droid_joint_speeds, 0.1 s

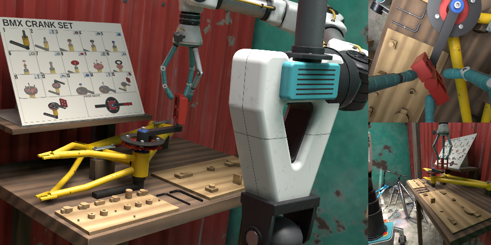R joints 113 43 -92 106 106 -98 61, 573 -177 257, 0 -1 -100, 100 4 0, 43, tips 0 -28 200, 27 15 202, -22 13 200. Torso joints 311. Base. Camera -675 800 531, 76 -61 -22, -60 -79 11

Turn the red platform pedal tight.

[0.00, -0.01, 0.00, -0.01, 0.00, 0.00, 0.00, 0.86, 0.000, 0.032, -0.004, -0.044, -0.020, 0.002, 0.000, 0.000, 0.000, 0.000, 0.000, 0.000, 0.00]
